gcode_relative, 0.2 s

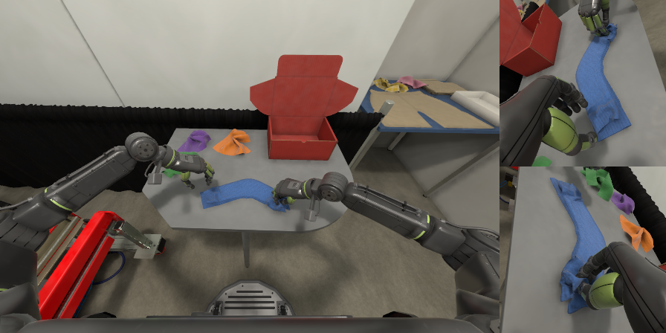R 420 -119 799, 5 8 -100, 54 84 10, 0, tips 13 48 120, 20 59 126, 4 60 126, -13 53 122, -28 54 109. L 452 176 879, 0 0 -100, -37 93 0, 40, tips 15 -19 124, 21 -75 125, 4 -74 125, -13 -75 122, -28 -77 109. Base. Head 0 48. Camera 101 0 1361, 67 0 -74, 0 -100 0

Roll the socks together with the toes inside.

T1 G91 G1 X-0.6 Y0.3 Z8.9 A-4.5 B3.5 C-0.1 S0.0
T1 M100 (index) -0.6 -1.1 -0.7
T1 M100 (little) -0.1 -0.9 0.0
T2 G91 G1 X0.0 Y0.0 Z0.0 A0.0 B0.0 C0.0 S40.2
